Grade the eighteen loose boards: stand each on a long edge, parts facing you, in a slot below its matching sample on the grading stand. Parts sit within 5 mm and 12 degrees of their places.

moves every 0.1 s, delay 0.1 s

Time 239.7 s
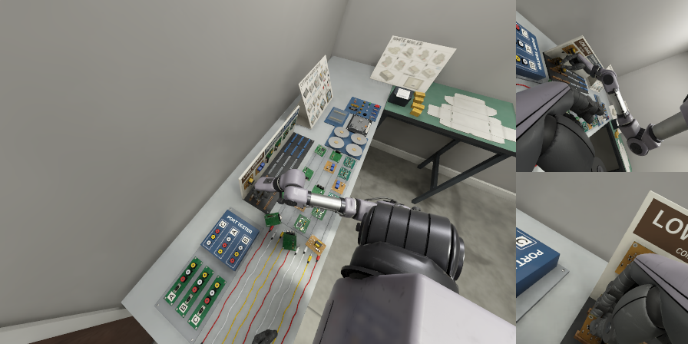C557 R501684334482597486412491546000t515542624i521553626m505552625r488543555l472540551e605631294 L513640209592478532528481406096t515512623i526395624m505394625r484394622l460398603e525622110 E443557

R503504504493500504500
hold
hold
hold
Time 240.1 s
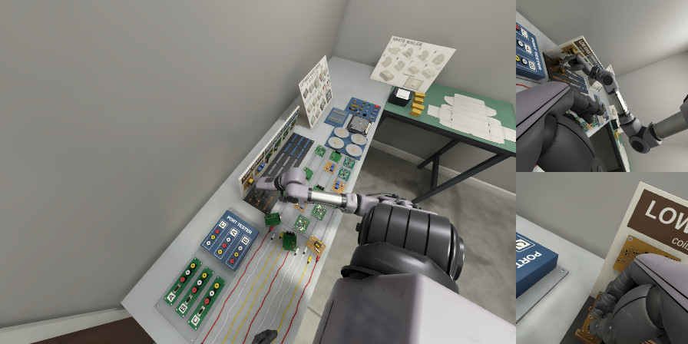C557 R502685335479596480412490547000t515542624i521553626m505552625r488543555l472540551e606629297 L513640209592478532528481406096t515512623i526395624m505394625r484394622l460398603e525622110 E443557

R500501500
Rt501514494i499490496m500494497
Rt500505498i500497499m500498499
Rt500499500i500501500m500501500
hold
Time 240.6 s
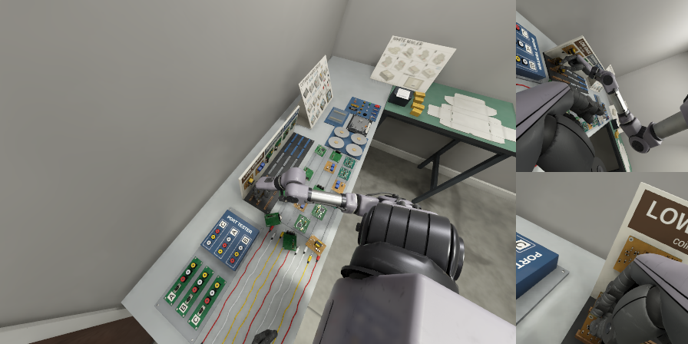C557 R502685335479596480412490547000t515540624i521554626m505552625r488543555l472540551e606629297 L513640209592478532528481406096t515512623i526395624m505394625r484394622l460398603e525622110 E443557

Ri500501500m500501500
Rt500499500i500501500m500501500
Rt500497500i500503500m500503500
Rt500493500i501507500m500507500r500499503l500499502
Rt500493500r500497506l500499504
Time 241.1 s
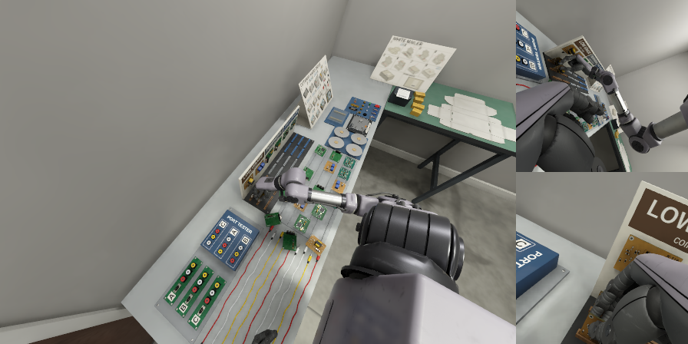C557 R502685335479596480412490547004t515538624i521557626m505556625r488543556l472540551e606629297 L513640209592478532528481406096t515512623i526395624m505394625r484394622l460398603e525622110 E443557

Rt500496500i500503500r500498507l501498505
Rr500499506l500499505
Rr500500504l500499504
R500499500r500500503
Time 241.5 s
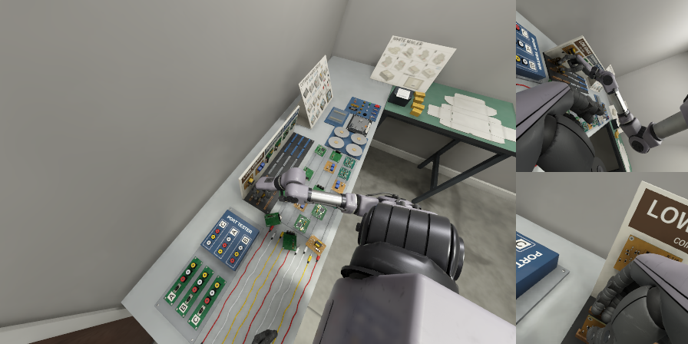C557 R502685335479596480412490547014t515532624i522561626m505561625r489540564l473538557e606629297 L513640209592478532528481406096t515512623i526395624m505394625r484394622l460398603e525622110 E443557

R500493500
R503485499500499499500l500500501
R512478497505495490500
R521475495510492480500
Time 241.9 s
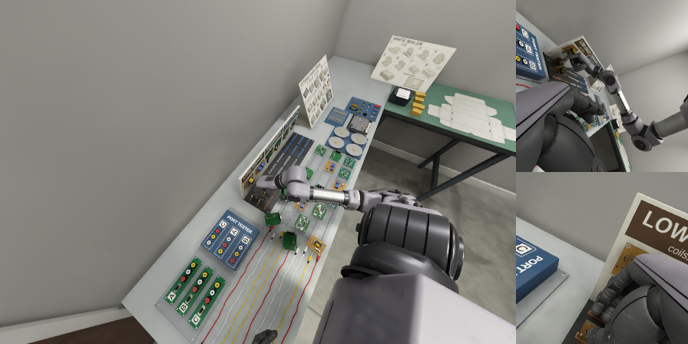C557 R504680334485597483410494544014t515532624i522561626m505561625r489540566l473537559e609623303 L513640209592478532528481406096t515512623i526395624m505394625r484394622l460398603e525622110 E443557

R529481497511496475500
R532489500509502476500
R521494501505503485500
R508498501502501494500
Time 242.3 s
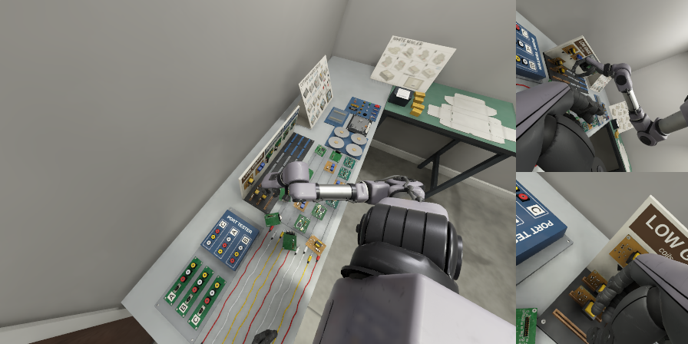C557 R516674334515599495411516543014t515532624i522561626m505561625r489540566l473537560e611618307 L513640209592478532528481406096t515512623i526395624m505394625r484394622l460398603e525622110 E443557

hold
hold
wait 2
Rt500499500i500502500
Rt500490502i501513502m500493494
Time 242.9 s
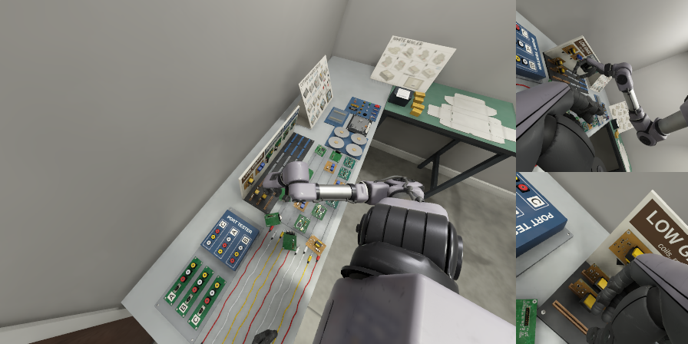C557 R517673334518598496412518543014t515532624i522561626m505561625r489540566l473537560e610618307 L513640209592478532528481406096t515512623i526395624m505394625r484394622l460398603e525622110 E443557

Rt500474502i503528502m500482476
Rt500466500i503536499m500483461
Rt501468497i503529497m500491463
Rt500479497m500501476
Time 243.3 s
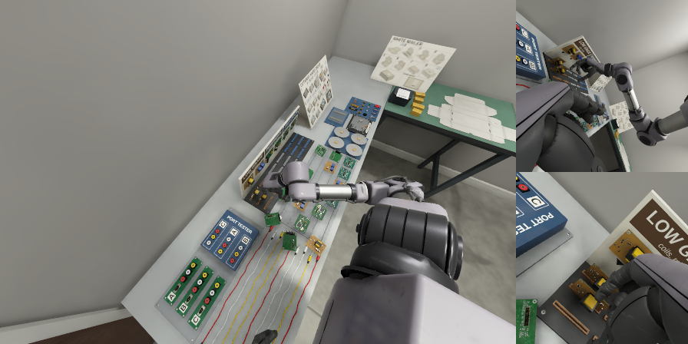C557 R517674334518598496412518543043t515509626i524589628m505543599r489540566l473537560e610618307 L513640209592478532528481406096t515512623i526395624m505394625r484394622l460398603e525622110 E443557

Rm500502489
hold
hold
R501492499502506497500t500505502i499496501
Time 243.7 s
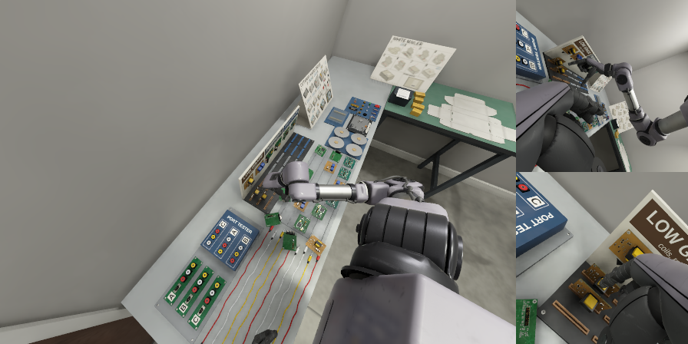C557 R517674334518598496412518543072t515488623i526605625m505544575r489540566l473537560e610618307 L513640209592478532528481406096t515512623i526395624m505394625r484394622l460398603e525622110 E443557

R503485499505512494500t500509502i499492501
R504490499507517492500t500511501i499490500
R507499499508520490500t500511500i499490500
R508505497508522489500i499490496
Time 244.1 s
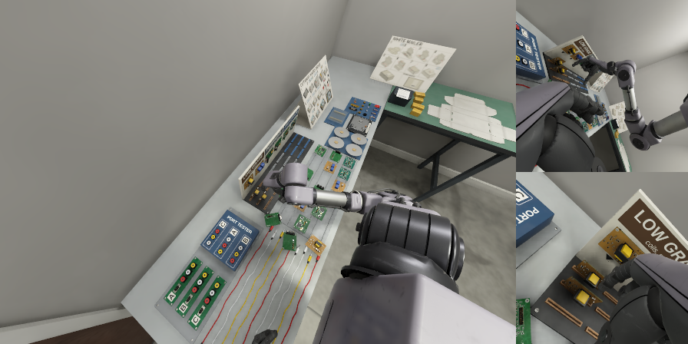C557 R519670334524597499421520558060t515495624i525596626m505544575r489540566l473537560e603631297 L513640209592478532528481406096t515512623i526395624m505394625r484394622l460398603e525622110 E443557

R511509497510526487500i499490491
R513514497512531484500t500502496i499490488
R513519494512533482500t500506492i499491489
R513521495513533482500t500509488i499491493
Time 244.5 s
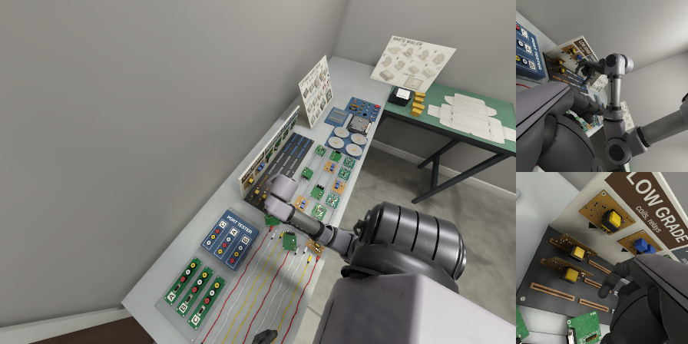C557 R525674333544590498460521589041t515505623i524579614m505544575r489540566l473537560e571652264 L513640209592478532528481406096t515512623i526395624m505394625r484394622l460398603e525622110 E443557

R513522497513533482500t500509487i499491497
R512522497513532483500t500509491
R509519498512529484500t500510496i499495500
R506515499510524487500t500510499i499495500
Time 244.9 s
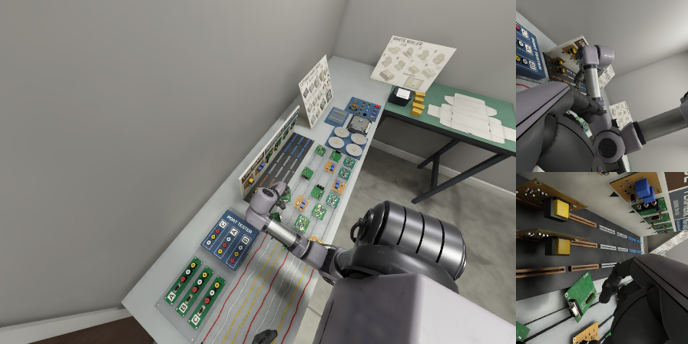C557 R531683331562578488511507599024t515518609i523569610m505544575r489540566l473537560e558654262 L513640209592478532528481406096t515512623i526395624m505394625r484394622l460398603e525622110 E443557

R503508500505513493500t500505500
R501502500501504498500
Rt500501500
hold
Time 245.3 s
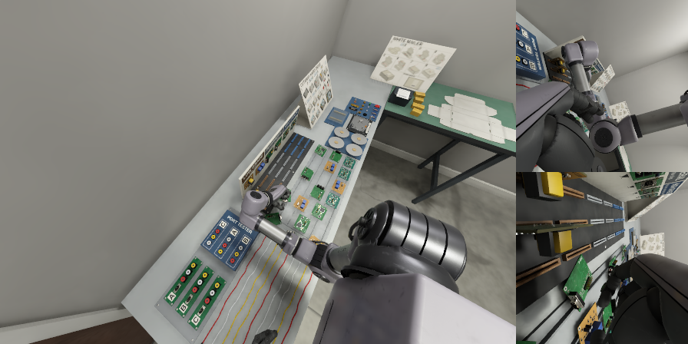C557 R532686330566573482528499596015t515525609i523565610m505544575r489540566l473537560e555654264 L513640209592478532528481406096t515512623i526395624m505394625r484394622l460398603e525622110 E443557

R500500500t500503500
R501502502t500501499i500498499m500500499
R504509509t500501500i500499500
R506515515t500501499i500498499
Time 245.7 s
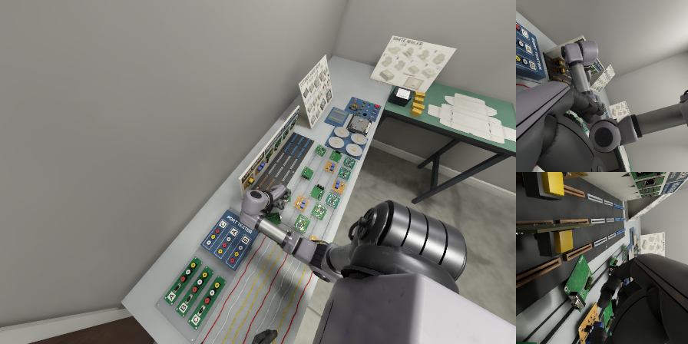C557 R533688332566573481528499596012t515527608i522564609m505544574r489540566l473537560e556654265 L513640209592478532528481406096t515512623i526395624m505394625r484394622l460398603e525622110 E443557

R505517513501500501500t500501500i500501500
R503517506
R502514501
R501510500
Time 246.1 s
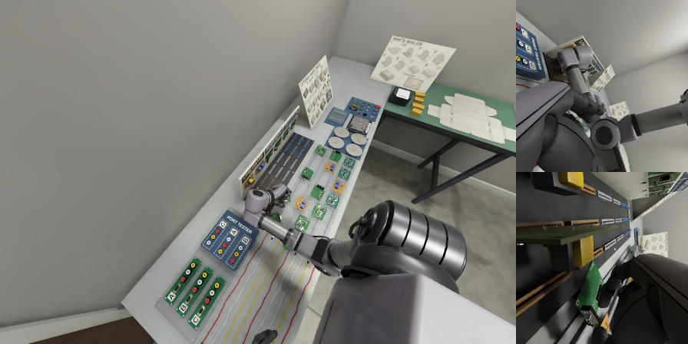C557 R535694336565573482528499596011t515528608i522564609m505544574r489540566l473537560e557654268 L513640209592478532528481406096t515512623i526395624m505394625r484394622l460398603e525622110 E443557

R500505500
hold
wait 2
Rt500504500i500497500
Rt500505500i500496500
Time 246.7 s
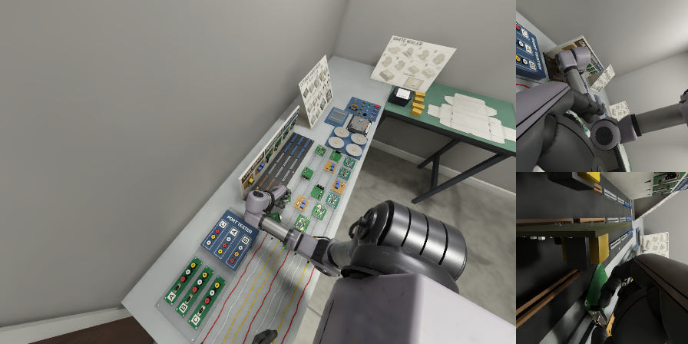C557 R535696336565574482528499596011t515528608i522565609m505544574r489540566l473537560e557654268 L513640209592478532528481406096t515512623i526395624m505394625r484394622l460398603e525622110 E443557

Ri500495500
Rt500503500i500495500
Ri500495500
Rt500502500i500495500
